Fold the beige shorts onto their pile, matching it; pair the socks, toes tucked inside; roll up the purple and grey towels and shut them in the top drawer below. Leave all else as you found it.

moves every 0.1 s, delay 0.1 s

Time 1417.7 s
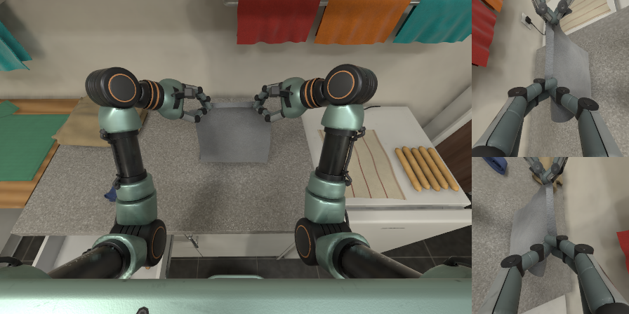C555 R518599365439563548498439579000t500493645i512499645m488508646e550619282 L481600364559564550501561421000t500505645i512502644m488492647e450620280 E500556

R500509509500501499500 L500509509501499501500
R500508508 L500509508
R500508508500501499500 L500508508500499501500
R500509508500501499500 L500509508500499501500
R500509508501501499500 L500509508
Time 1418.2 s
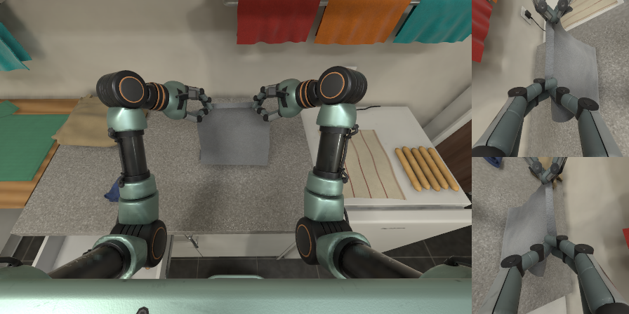C555 R518604370440564548498439579000t500493645i512499645m488508646e550619282 L481605370557564551501562421000t500505645i512502644m488492647e451620280 E500556

R500510508501501499500 L500509507500499501500
R500510507500501499500 L500509507
R500510507500501499500 L500509507
R500509507 L500510507501499501500
R500510507500501499500 L500510507
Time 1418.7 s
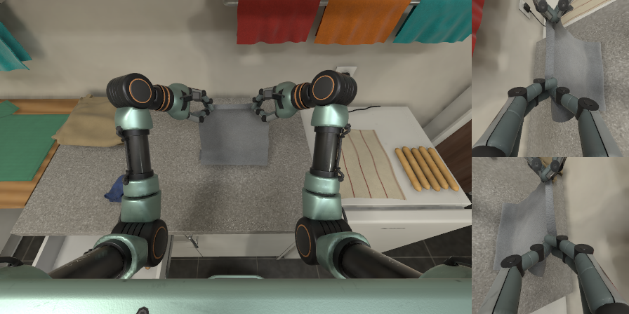C555 R518610375442565549498439579000t500493645i512499645m488508646e550619282 L481611375555565552501562421000t500505645i512502644m488492647e451620280 E500556

R500510506 L501510507500499501500
R500510506501501499500 L500509507
R500510506 L500509507
R500508505500501499500 L499507505
R500504503 L500505503500500501500
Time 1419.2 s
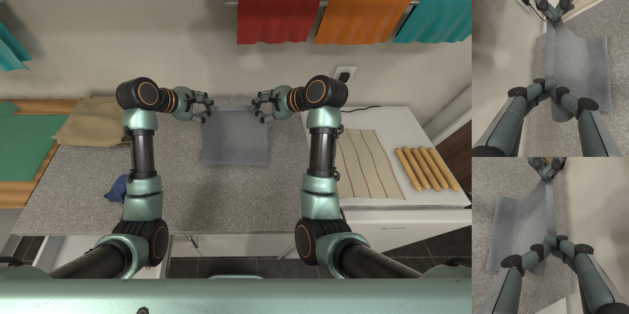C555 R518616379444566550499439579000t500493645i512499645m488508646e550619281 L481616378554566552501562421000t500505645i512502644m488492647e451620280 E500556

R500501501
hold
L500499498
hold
hold
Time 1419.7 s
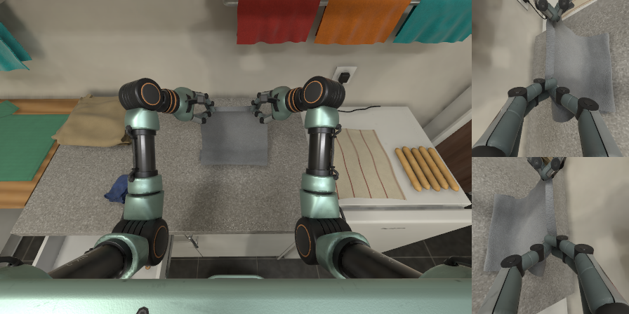C555 R518617380444566550499439579000t500493645i512499645m488508646e549619282 L481617379554566552501562421000t500505645i512502644m488492647e451620280 E500556

hold
hold
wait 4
R500502501 L500501501
R500506504501500500500 L500504504
R500509507501500499500 L500508507501499500500
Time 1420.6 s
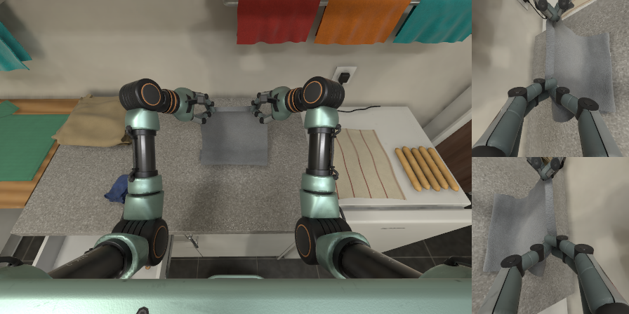C555 R518618381444566551499438579000t500493645i512499645m488508646e550619282 L481618380554566552501562421000t500505645i512502644m488492647e451619281 E500556

R500512509501501499500 L500511509
R499512510 L500512510501500501500
R499513509501501499500 L499511510501500501500
R500512509 L499512509
R500512509501501499500 L499512509501499500500
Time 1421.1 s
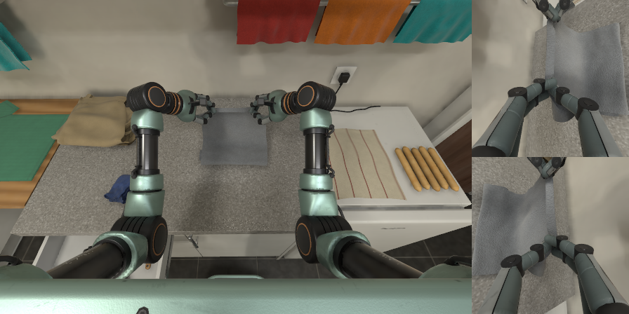C555 R518625387446566552499438578000t500493645i512499645m488508646e550618282 L481626386553566553501562422000t500505645i512502644m488492647e451619281 E500556

R500512510 L500512510502499501500
R500513509502501499500 L500512510
R500513509 L500512509501499501500
R500514509 L500512509501499501500
R500513509501501499500 L500513509502499501500
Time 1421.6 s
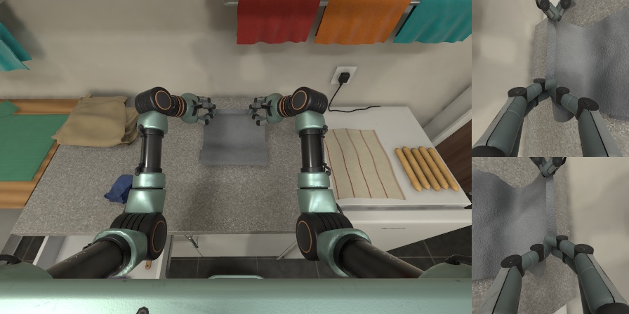C555 R517632392447566554499436577000t500493645i512499645m488508646e550617284 L480632391551566555501564423000t500505645i512502644m488492647e451618283 E500556

R500513509502501499500 L500513509
R500512509 L500513509501499501500
R500512510501501499500 L499512509501499501500
R500513510502501499500 L500512510502499501500
R500513509 L499513510
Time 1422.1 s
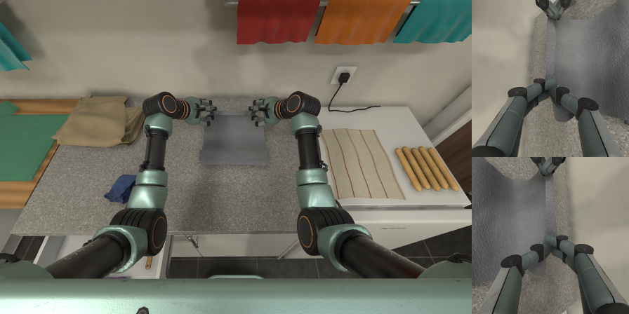C555 R517640397449565556499434575000t500493645i512499645m488508646e551616286 L480639397549565558501566425000t500505645i512502644m488492647e450617285 E500556

R500512509502501499500 L500513509502499500500
R500511510503501499500 L499512510503499500500
R499512510 L499512510503500501500
R500512510503500500500 L499512510502500501500
R500512510503500500500 L500512510502499501500
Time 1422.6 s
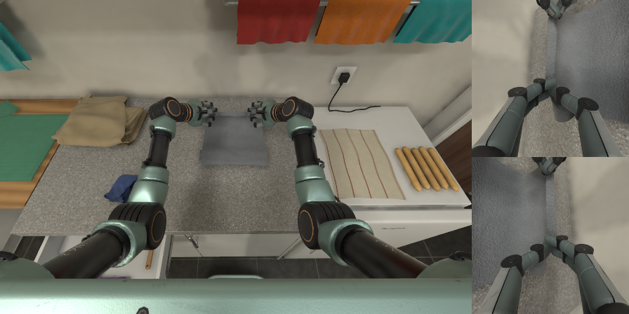C555 R517646403450563559499432573000t500493645i512499645m488508646e552614289 L480646403549563560501569427000t500505645i512502644m488492647e450615288 E500556

R500513510503501499500 L500512510503499500500
R500512509503501499500 L500512509503499501500
R500512508 L499513508503499501500
R500513508502501499500 L500513508
R500513508502501499500 L500513508502499501500
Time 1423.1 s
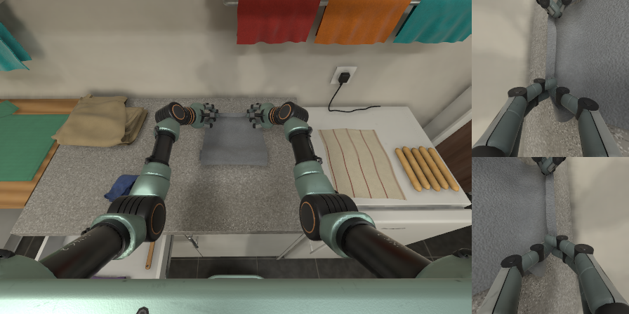C555 R517654409452562562499429570000t500494645i512499645m488508646e552611293 L480654408547561564501572430000t500505645i512502644m488492647e450612291 E500556

R500510506502501500500 L499510506502499501500
R501506503502501500500 L500506503
R500502500 L500502500501500500500
R500499499 L500500499
hold
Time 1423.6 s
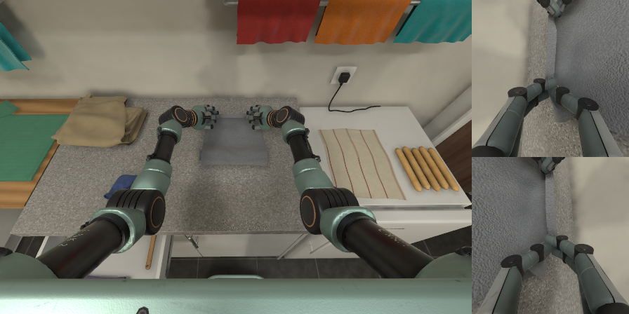C555 R517657411452560564500427568000t500494645i512499645m488508646e552610295 L480657411546560565501573432000t500505645i512502644m488492647e449611293 E500556

hold
R500502502 L500501502
R500504506 L500503505
R500505508 L500504508
R500504507 L499505507
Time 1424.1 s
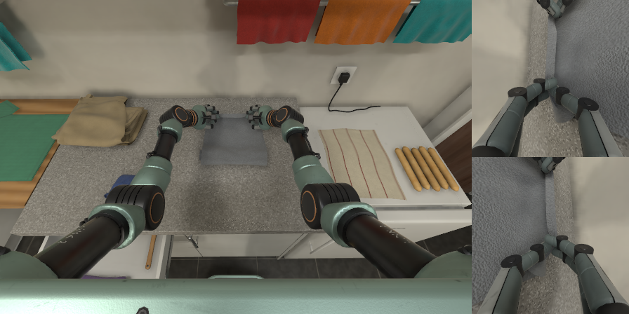C555 R516659414452560564499427568000t500494645i512499645m488508646e552607298 L480659413546560565501573432000t500505645i512502644m488492647e449608297 E500556

R501502503
hold
hold
L501498498
hold
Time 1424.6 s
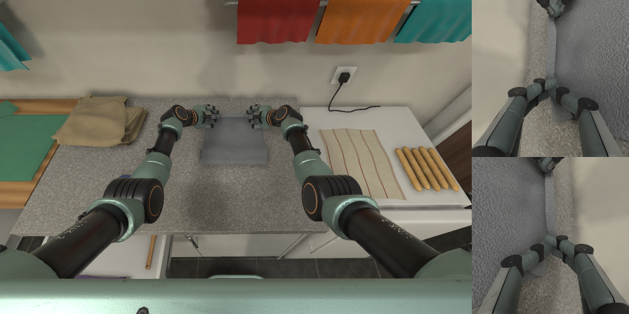C555 R517660415452560564499427568000t500494645i512499645m488508646e553605300 L480660414546560565501573432000t500505645i512502644m488492647e449606298 E500556

hold
R500498499t500515492i500493496 Lt500485492i500505497
R500496498t500503497i500505500m500498498 L499497498t500497497i500494501m500503498
Rt500481501i500523503m500518501 L499496498t500520501i500479503m500482501
R500496498t500471501i500535503m500526501 L500496498t500535501i500464503m500474501
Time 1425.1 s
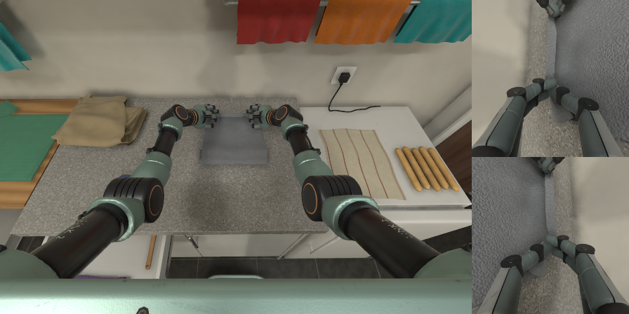C555 R517660415452560564499427568001t500491645i512505645m488512646e553605299 L480659414546560565501573432000t500508645i512497645m488489647e449606298 E500556

Rt500465501i500530502m500529501 L500496499t500533501i500462502m500469500
R500496499t500478499i500525499m500521499 L501496499t500522499
R500493498499499500500t500488499i500514499 L500493498499500500500
R500490496497499500500t500491499m500505499 L500490496497500500500t500507499i500495499
R500485495496500500500t500493500 L501485495496500500500t500505500
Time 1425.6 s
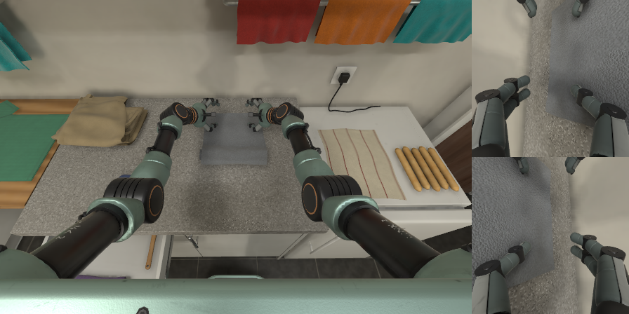C555 R517657415452561563499428569067t500457645i512541647m488542646e553605300 L480657414546561564501572430067t500543645i512459647m488459647e449606298 E500556

R499482493495500500500t500497500 L501481493496500500500t500501500
R499481490494500500500t500501501 L501480490494500500500t500499500i500499500
R500481488492500500500 L501481489492500500500
R500482487492500500500t500502500 L501482487491500500500
R500484486492500500500 L502484485492500500500
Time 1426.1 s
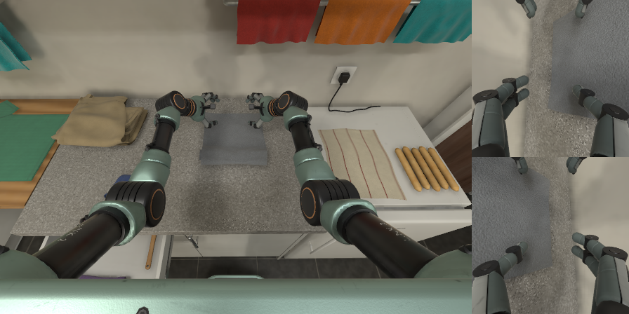C555 R517648410452568555499437577069t500456646i512542647m488542646e552607298 L480648410546568556501563422068t500544645i512458647m488458647e450608296 E500556

R500488483492500500500 L502488483492500500500
R500490481492500500500 L502490482492500500500
R500494480491500500500 L502493481492501500500
R500496480491500500500 L502496480491501500500
R500498480491500500500 L502498480491500500500
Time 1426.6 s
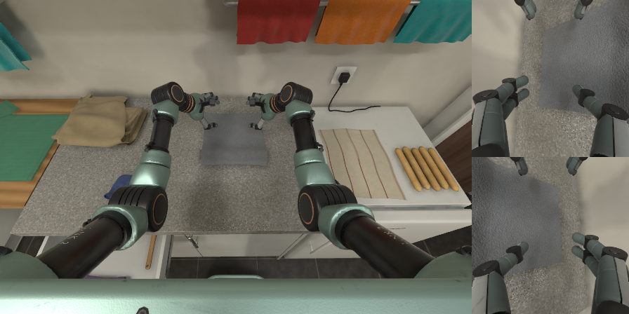C555 R517644401453576545499449586068t500457645i512542647m488542646e551609295 L481644400546576546501551414068t500544645i512458647m488458647e451610294 E500556

R500499480491499500500 L502499480491500500500
R501499480492499500500 L501500480492500500500
R501499480493500500500 L501499479493500500500
R500500479493500500500 L501500479493500500500
R500500479492500500500 L501499480493500500500
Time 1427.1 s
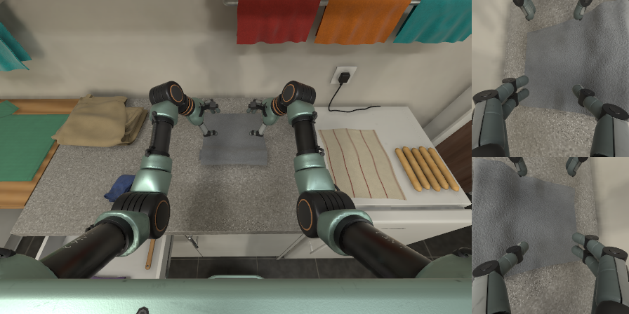C555 R517645389452582532499463593068t500457645i512542647m488542646e550611292 L482645389546582534502537407068t500544645i512458647m488458647e452612291 E500556

R500499480492500500500 L501500480492501500500
R500500481492500500500 L501500480492501500500
R500501480493500500500 L501501480492500500500
R500502480493499500500 L501502481493500500500
R500503480494499500500 L501504481494500500500
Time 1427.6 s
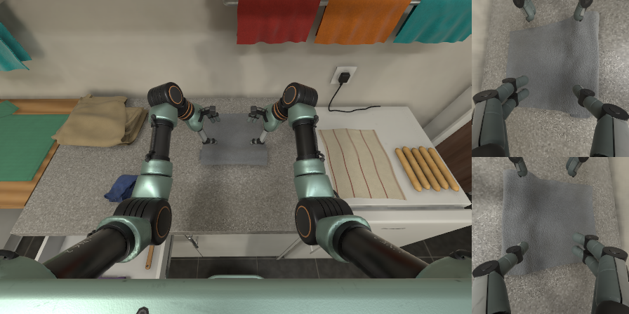C555 R517646380453585522499475597068t500457645i512542647m488542646e549613289 L482645380546585523501526403068t500544645i512458647m488458647e453614288 E500556

R500505481494500500500 L501506481494500500500
R500508481494500500500 L500507483494500500500
R500509483494500500500 L500509484494500500500
R500511483494500500500 L500511484494500500500
R500511484495500500500 L501511485495500500500
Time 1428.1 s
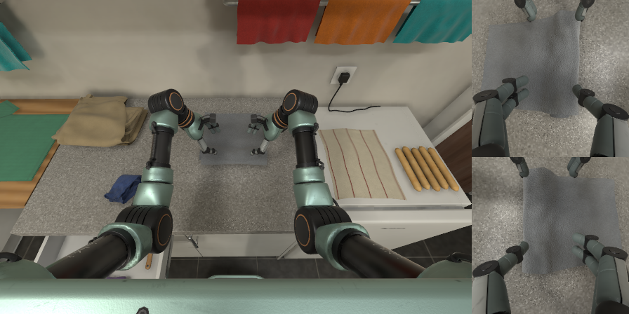C555 R517650371453587512499485599068t500457645i512542647m488542646e549616286 L483650371547587514502515401068t500544645i512458647m488458647e454616285 E500556

R500509487496500500500 L501508489496500500500
R500506491497500500500 L500506492497501500500
R500502495
L500501498
L500499499
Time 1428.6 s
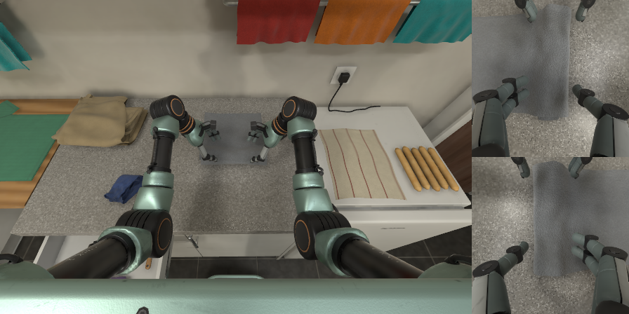C555 R517653367453588509499490599068t500457645i512542647m488542646e549617284 L483653368547588510501511401068t500544645i512458647m488458647e454617284 E500556

hold
R501499499
R501501498500500499500 L499501498
R502503498 L498503497
R502506497500500499500 L497506497500500501500
R504508496500501499500 L497508497
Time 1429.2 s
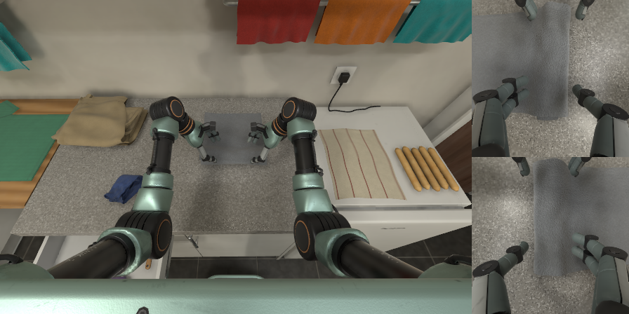C555 R518655367454588509499490599068t500457645i512542647m488542646e549618283 L482655367546588510501511401068t500544645i512458647m488458647e453618283 E500556

R503509496500501499500 L497510496500500502500
R503509496500501499500 L497509496500501502500
R502510497 L498509497
R501510497 L499510497500500501500
R500510497 L499510497
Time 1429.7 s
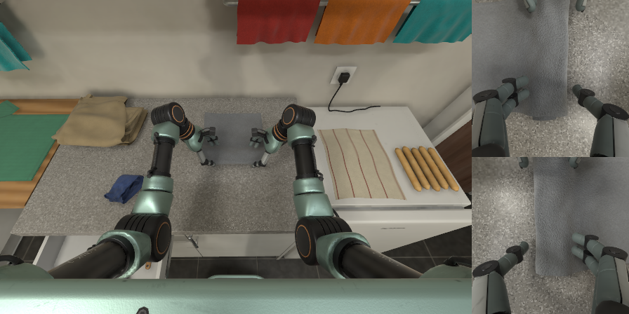C555 R519660366455589509500490600068t500457645i512542647m488542646e550619281 L481660366544589509500511401068t500544645i512458647m488458647e453619282 E500556

R500509497 L500509498
R500508498 L500507498
R500505499 L500505498
R500502499
L500501499
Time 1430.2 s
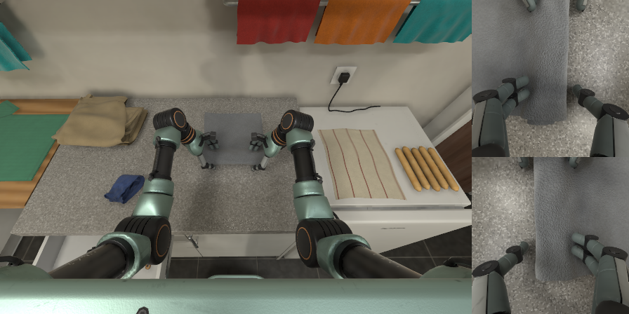C555 R519664365455589509500490599068t500457645i512542647m488542646e550619280 L481664366544589509500510401068t500544645i512458647m488458647e453619281 E500556

hold
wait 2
R500500500t500504501i500496500m500496501 L500499500t500495501i500504500m500504500
R500500501t500505500i500495500m500495500 L500499501501500500500i500505500m500505500
R500500501501500499500t500505500i500495500m500495500 Lt500495500i500505500m500505500
R501500501502500499500t500505500i500495500m500495500 L500500501502500500500t500495500i500505500m500505500
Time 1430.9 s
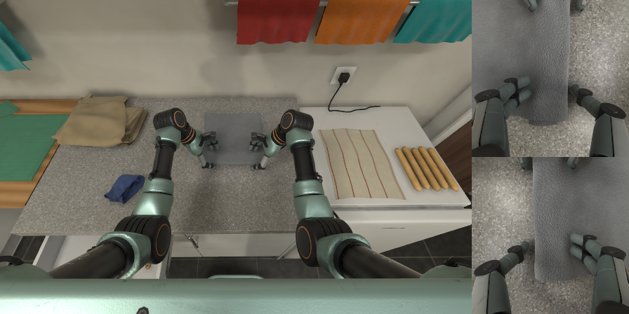C555 R519664366455589509500490599061t500460645i512538647m488539647e550619281 L481664366544589510500511401061t500540646i512462647m488462647e453619281 E500556

R500500501502500500500t500505500i500495500m500495500 L500500502t500495500i500505500m500505500
Rt500505500i500495500m500495500 Lt500495500i500505500m500505500
R500500501t500505500i500495500m500495500 L501500502501500500500t500495500i500505500m500505500
R500500502t500505500i500495500m500495500 Lt500495500i500505500m500505500
R500500502t500505500i500494500m500495500 L500499502t500495500i500505500m500505500
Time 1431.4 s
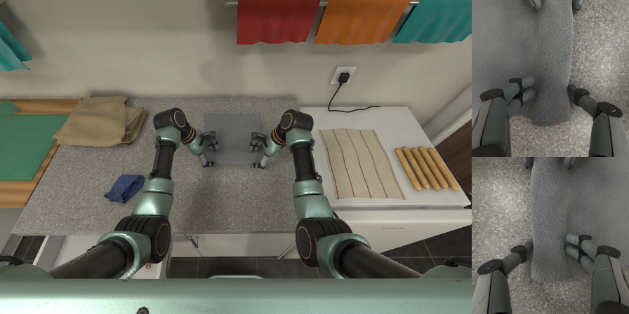C555 R519664367455589510500488599049t500466645i512531647m488533647e550619281 L481664368544589511500512401048t500534646i512469647m488468647e453619282 E500556

R500500501501500499500t500505500i500494500m500495500 Lt500495500i500505500m500506500
R500499501t500505500i500494500m500495500 L500499501t500495500i500506500m500506500
R500499501t500505500i500494500m500495500 L501499501t500494500i500506500m500506500
R500499501500501500500t500505500i500494500m500495500 L501499502t500494500i500506500m500506500
R500499501t500505500i500494500m500494500 L500498501t500494500i500506500m500506500
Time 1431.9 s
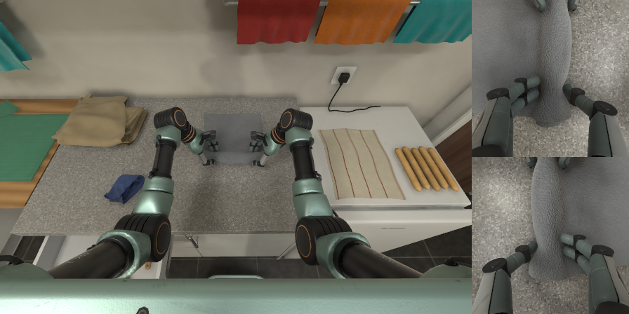C555 R519664368456589511500488599035t500472646i512522647m488527647e550619282 L481664368544589511500513401033t500526646i512477647m488476647e453618282 E500556

R500499501t500505500i500494500m500495500 L500498501t500494500i500506500m500506500
R500499501t500505500i500494500m500494500 Lt500494500i500506500m500506500
Rt500505500i500494500m500494500 L500499501t500494500i500506500m500506500
R500499501t500505500i500493500m500494500 L500499501t500494499i500506499m500507499
Rt500505500i500493500m500494500 L500499501t500494499i500506499m500507499
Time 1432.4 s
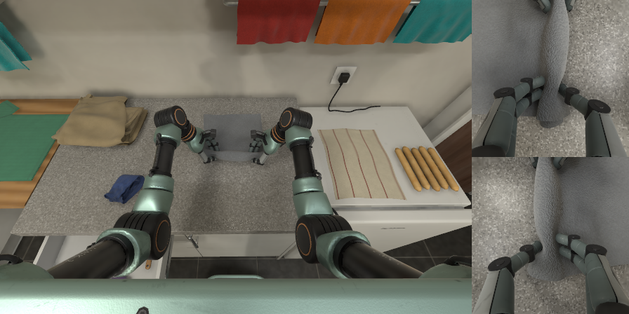C555 R519664369456589511501488599020t500479646i512514648m488520647e550618283 L481664370544589511500513401017t500519646i512485647m488483647e453618283 E500556

R500499500t500506500i500493499m500494500 Lt500494499i500506499m500507499
Rt500506500i500492499m500493500 L500499500t500494500i500506500m500507500
Rt500506499i500492499m500493499 Lt500499499i500506499m500507499
Rt500507499i500492499m500492499 Lt500500499i500508499m500508499
Rt500502499i500491498m500492499 Li500508499m500504499
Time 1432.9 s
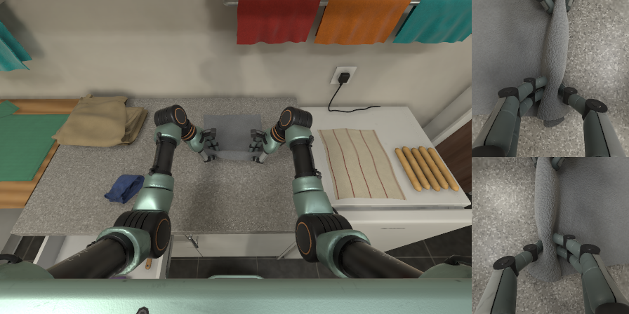C555 R519663369456589512501487599013t500483647i512510649m488515648e550618283 L481664370544589511500513401014t500519646i512488648m488487648e453617284 E500556

R501500499i500496498m500492499 Li500508499
Rt500506498i500493497m500495498 Lt500498499i500509498m500503498
Rt500512496i500491496m500493497 Li500509498
Rt500516495i500488495m500491496 Lt500494498i500506497m500506498
Rt500515494i500487494m500490495 Lt500489497i500508496m500509497
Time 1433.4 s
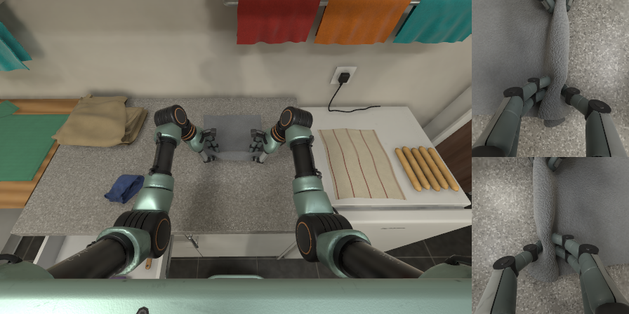C555 R519663369456589512501487599010t500484646i512509648m488513648e550618283 L481664370544589511500513401013t500521646i512492648m488488647e453617284 E500556

Lt500486495i500511494m500512496
hold
Rm500490496
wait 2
R500496499 L499496499
R500492499 L499491498
R501487499 L500486498
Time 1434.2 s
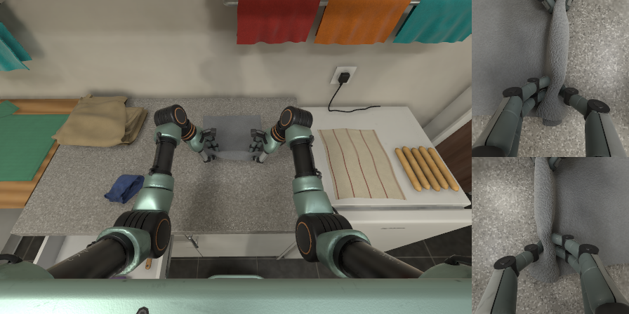C555 R519662369456589511501488599009t500484646i512508648m488513647e550618283 L481662370544589511500513401009t500518645i512492648m488491647e453617283 E500556

R501483498502499501500 L500483497501501499500
R501481496504499502500 L499481496504500498500
R501481494505499503500 L499481494506500497500
R500481493506498503500 L499481492506500496500
R500483493506498503500 L499482492505500496500
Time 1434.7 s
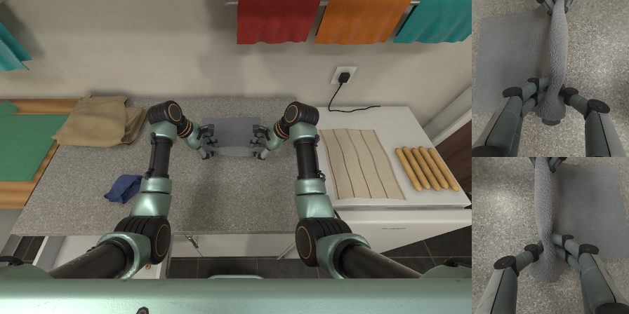C555 R519653367453587516500481598009t500485646i512508648m488513647e550620280 L481653368547586517500519402009t500518645i512492648m488491647e452620280 E500556

R500482494505498503500 L499483492505500497500
R501483494504499503500 L499483493505500497500
R501482494505499503500 L499482493505501497500
R501482493505499503500 L499482492505501497500
R501482492505499502500 L500482491505501498500
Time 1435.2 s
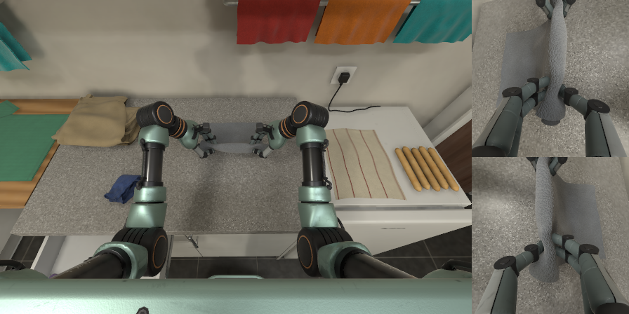C555 R519644365448582523499473596009t500485646i512509648m488513647e551622275 L481645365552582525501528404009t500518645i512492648m488491647e451622275 E500556

R500483492505499502500 L500483492505501498500
R500483492505499502500 L500483492505501498500
R501483493505499502500 L499483492504501498500
R501482493504499502500 L500482492504501498500
R501483492504499502500 L500483492504501498500
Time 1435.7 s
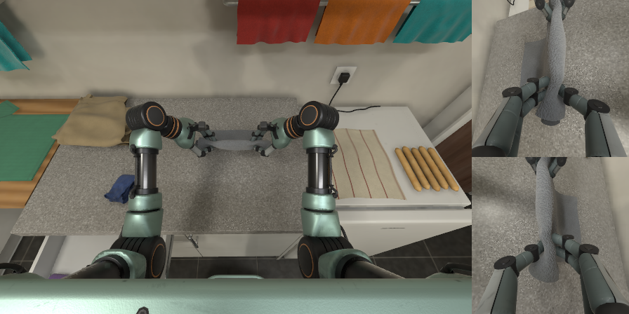C555 R519636362444578529499464593009t500485646i512509648m488513647e551623272 L481636361555578530501536407009t500517645i512492648m488491647e450624271 E500556

R501483492504499502500 L500483491505501498500
R500483491505499502500 L499482491505501498500
R500483491505499502500 L499482491505501498500
R500483491505499502500 L499483491504501498500
R501483492505499502500 L500484491504501498500
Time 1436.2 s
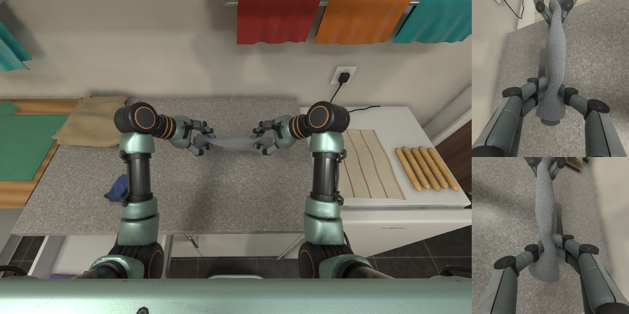C555 R519627358441573534499457590008t500485646i512509648m488513647e551625269 L481627357558573536501543410009t500517645i512492648m488491647e449625268 E500556

R501483492505499502500 L500483491505501498500
R501483491504499502500 L500483491505501498500
R500483490504499502500 L499483490505502498500
R500483490505498502500 L500483490505502498500
R500484490505498502500 L499484490505501498500
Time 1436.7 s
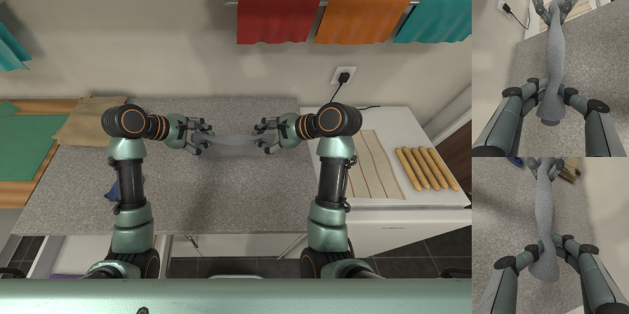C555 R519619354438568539499450586008t500485645i512509648m488513647e552626267 L481619353561568541501551414008t500517645i512492648m488491647e447626265 E500556

R501484490505499502500 L500484490505501498500
R501484490505499502500 L500484490505501498500
R501487491505499501500 L500486491504501499500
R500491493503499501500 L500490493503501499500
R500495496
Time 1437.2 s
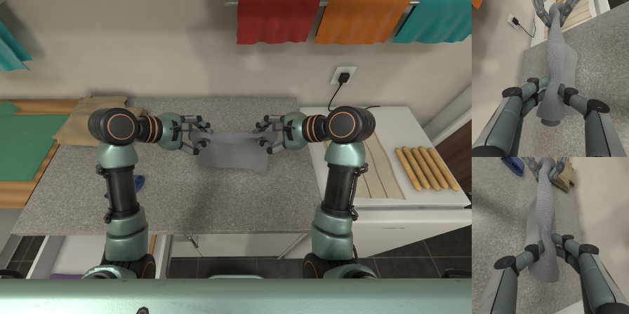C555 R519612350436563543499443582008t500485645i512508648m488512647e553626264 L481612349563563545501557418008t500517645i512492648m488491647e445627263 E500556

hold
hold
hold
hold
R500498498501500500500
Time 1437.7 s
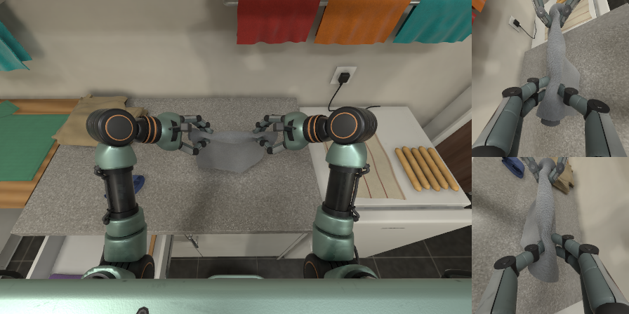C555 R519612350435563543499443582008t500485645i512508648m488512647e553626264 L481612349564563545501557418008t500517645i512492648m488491647e445627263 E500556

hold
R500499499
hold
hold
hold
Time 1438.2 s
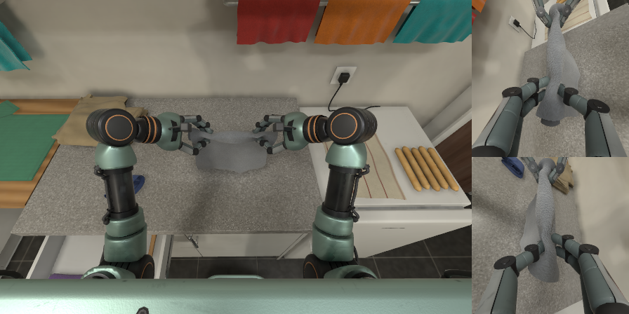C555 R519612350435563543499443582008t500485645i512508648m488512647e553626264 L481612349564563545501557418008t500517645i512492648m488491647e445627263 E500556

hold
hold
hold
hold
hold
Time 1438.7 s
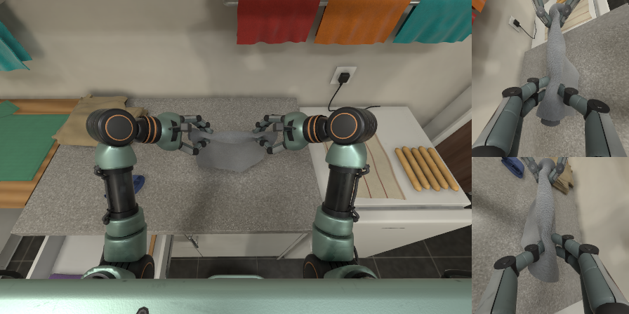C555 R519611350435563543499443582008t500485645i512508648m488512647e553626264 L481612349564563545501557418008t500517645i512492648m488491647e445627263 E500556

hold
hold
hold
hold
hold
